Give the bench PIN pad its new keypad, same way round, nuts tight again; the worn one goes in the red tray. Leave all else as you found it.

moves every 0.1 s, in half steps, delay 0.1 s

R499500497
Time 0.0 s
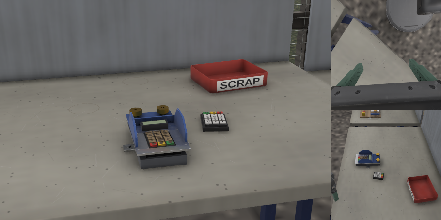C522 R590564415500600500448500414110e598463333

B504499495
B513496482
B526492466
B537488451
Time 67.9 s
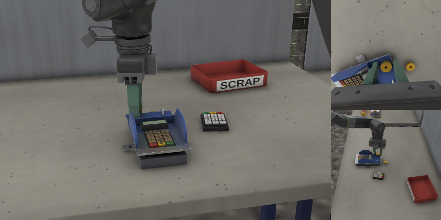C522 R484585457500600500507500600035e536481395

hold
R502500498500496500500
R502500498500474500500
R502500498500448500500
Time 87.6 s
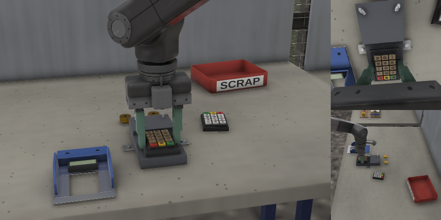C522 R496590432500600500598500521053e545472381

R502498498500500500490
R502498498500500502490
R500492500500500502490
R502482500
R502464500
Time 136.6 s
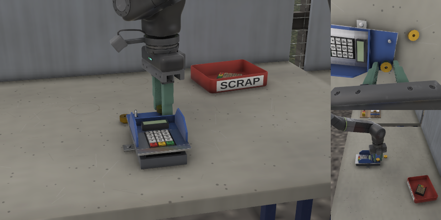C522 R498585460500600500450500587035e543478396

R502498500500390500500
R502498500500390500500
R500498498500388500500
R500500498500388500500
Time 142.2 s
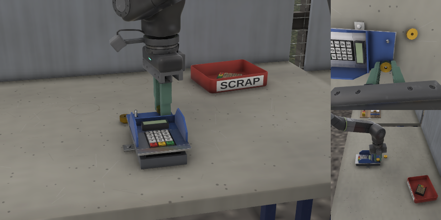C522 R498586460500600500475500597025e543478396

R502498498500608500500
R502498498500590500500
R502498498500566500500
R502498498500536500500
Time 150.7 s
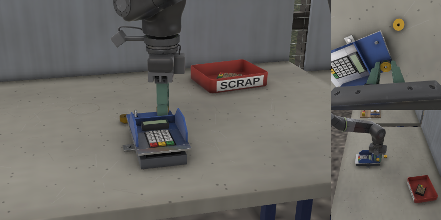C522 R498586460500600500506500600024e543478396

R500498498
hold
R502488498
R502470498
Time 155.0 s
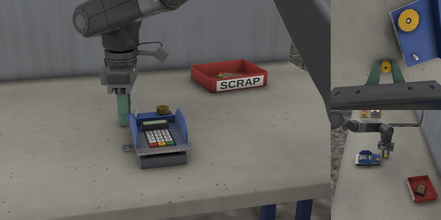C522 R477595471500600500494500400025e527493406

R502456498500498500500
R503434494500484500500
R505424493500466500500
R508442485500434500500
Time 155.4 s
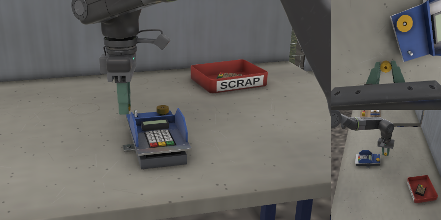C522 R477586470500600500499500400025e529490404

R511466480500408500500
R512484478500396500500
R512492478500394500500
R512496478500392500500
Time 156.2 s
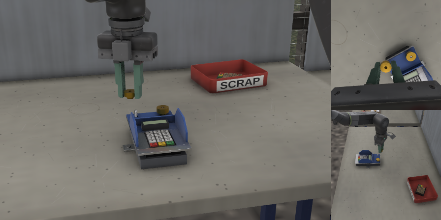C522 R481577462500600500599500486025e536482396

R511502480500396500500
R509510483500418500500
R508516489498446500500
R505512495498472500500
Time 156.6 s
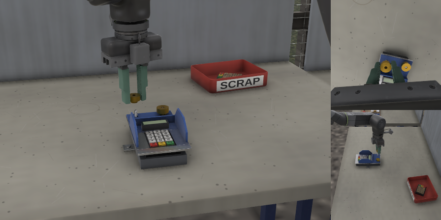C522 R484579458500600501583500556025e537480394

hold
hold
hold
R502504498502500500500
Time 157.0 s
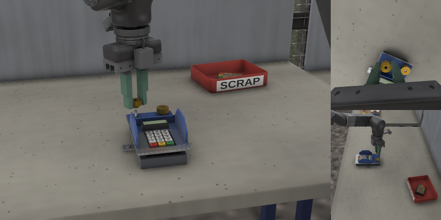C522 R484580457500600500575500566025e537480394

R502508500
R500512500
R500512500
R502512498
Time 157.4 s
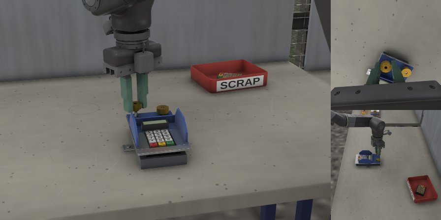C522 R484583458500600500575500566025e536480394

R502510498
hold
hold
hold
R500500500500526502500
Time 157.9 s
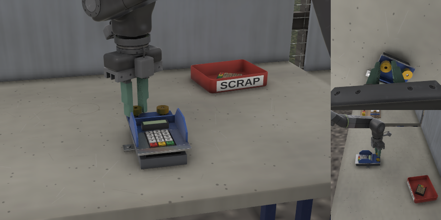C522 R484585457500600500575500566025e536481395

R500500500500554502500
R500500500500580500500
R500500498500598500500
R500500498500608502500
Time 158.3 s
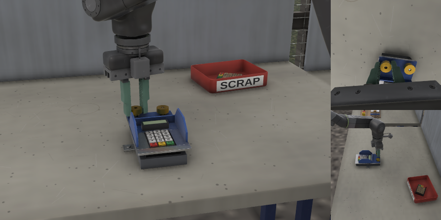C522 R484585458500600500590500543025e536481395

R500500498500612502500
R500500498500612500500
R500500500500612500500
R500500500500612502500
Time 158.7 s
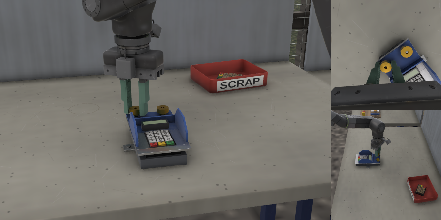C522 R484585457500600500593500463025e536481395

R500500500502612502500
R500500500502612500500
R500500500500610500500
R500500500500610502500
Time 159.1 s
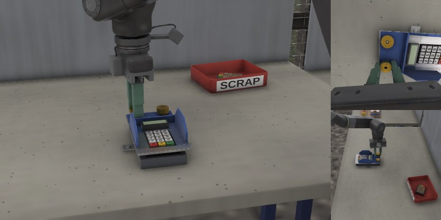C522 R484585457500600500524500403025e536481395

R500500500502612502500
R500500500500612500500
R500500500500612500500
R500500500502612500500
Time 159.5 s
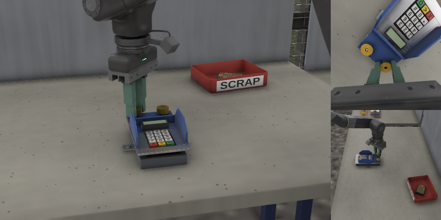C522 R484585457500600500444500417025e536481395

R500500500502612500500
R500500500502612500500
R500500500500612500500
R500500500500612500500
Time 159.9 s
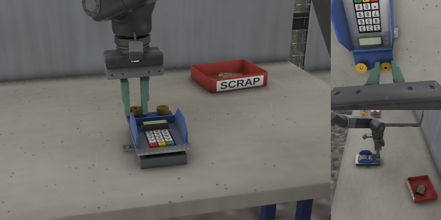C522 R484585457500600500401500487025e536481395

R500500500502612500500
R500500500502612500500
R500500500500612500500
R500500500500612502500
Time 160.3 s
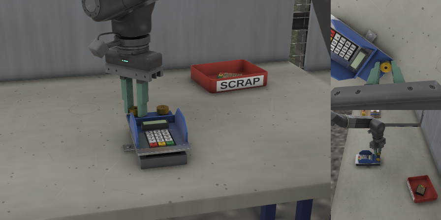C522 R484585457500600500425500566025e536481395

R500500500502610502500
R500500500500610500500
R500500500500606500500
R500500500502588500500
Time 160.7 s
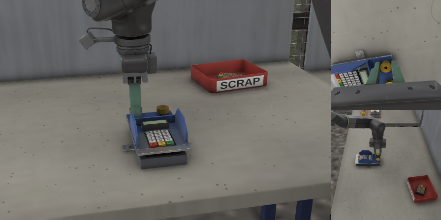C522 R484585457500600500499500600025e535481395

R500500500502566500500
R500500500502538500500
hold
hold
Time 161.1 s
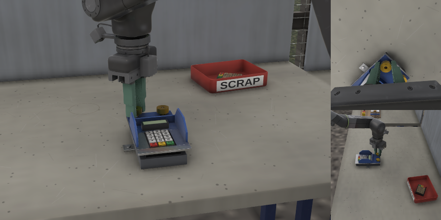C522 R484585457500600500548500588025e536481395

hold
R500500500500500500510
hold
hold
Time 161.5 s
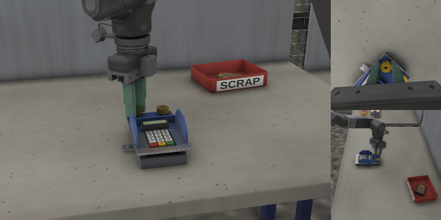C522 R484585457500600499549500587025e535481395

hold
R502498498502484502500
R502498498502460502500
R502498498500434500500
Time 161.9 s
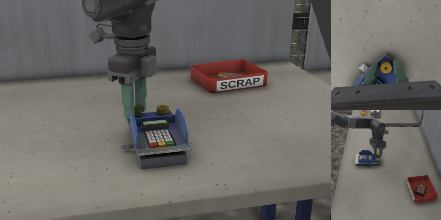C522 R484585458500600500541500591035e536481395

R502498498500408498500
R502498498500394500500
R502498498500390500500
R502498498500390500500
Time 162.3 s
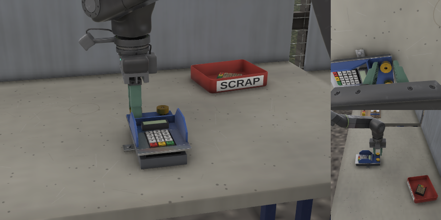C522 R484585457500600500472500596035e536481395

R502498498500390500500
R502498498500390500500
R502498500500390500500
R502498500500388500500
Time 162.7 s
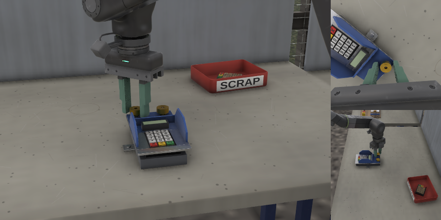C522 R484585457500600500410500544035e536481395

R502500498500388500500
R502500498500390500500
R500498498500390500500
R500498498500390500500
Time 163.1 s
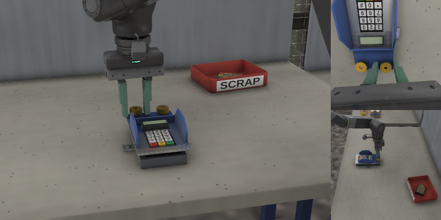C522 R484585457500600500407500462035e536481395

R502498498500388500500
R502498498500388500500
R502498498500390500500
R502498500500390500500
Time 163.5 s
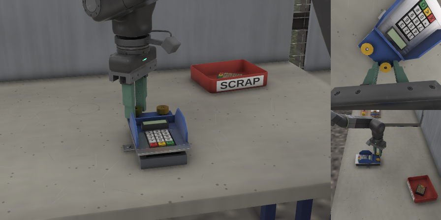C522 R484585457500600500467500406035e536481395

R502498500502390500500
R502498498502390500500
R500498498500388500500
R500498498500388500500
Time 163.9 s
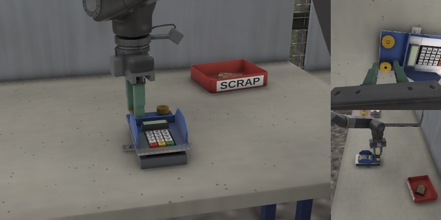C522 R484585457500600500548500412035e536481395

R502498498500390500500
R502498498500390500500
R502498500500390500500
R502500500500400500500
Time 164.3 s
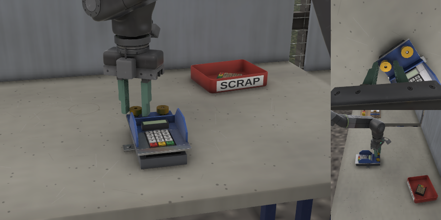C522 R484585457500600500594500467035e536481395

R502498498500420500500
R502498498500448500500
R502498498502478500500
hold
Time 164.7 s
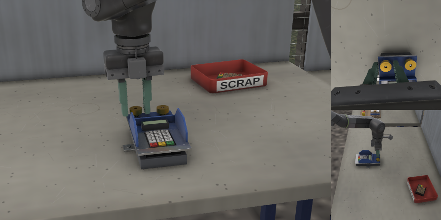C522 R484585457500600500596500528035e536481395

R500498498500500502500
hold
hold
R502498500500500500465
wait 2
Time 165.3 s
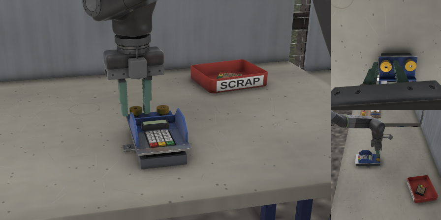C522 R484585457500600500596500528035e536481395

hold
hold
hold
R502500498500514500500
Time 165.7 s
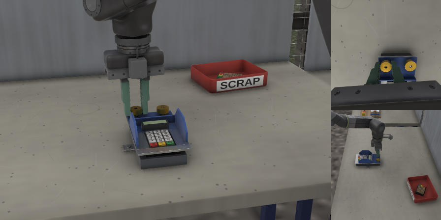C522 R484585457500600500596500528025e536481395

R502500498500538500500
R502500498500566500500
R502500498500592500500
R502500498500606500500
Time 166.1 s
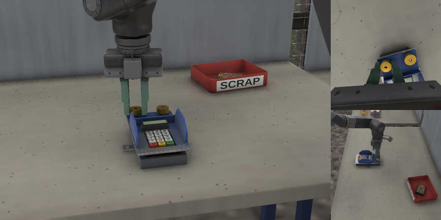C522 R484585457500600500600500491025e536481395

R502500498500610500500
R502500498500610500500
R502500498500612500500
R502500498500612500500
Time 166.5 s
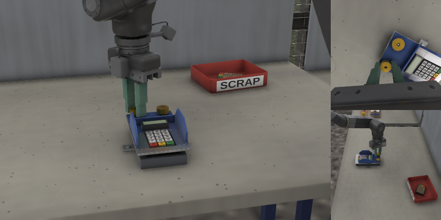C522 R484585457500600500561500421025e536481395

R502500498500610500500
R502500498500610500500
R502500498500612500500
R502500498500612502500
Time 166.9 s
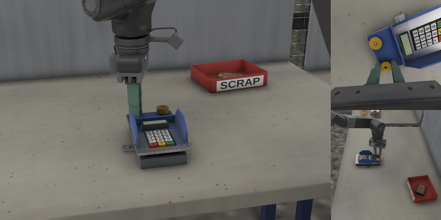C522 R484585457500600500481500402025e536481395

R503500496500610502500
R503500496500610500500
R503500496498610500500
R503500496498612502500
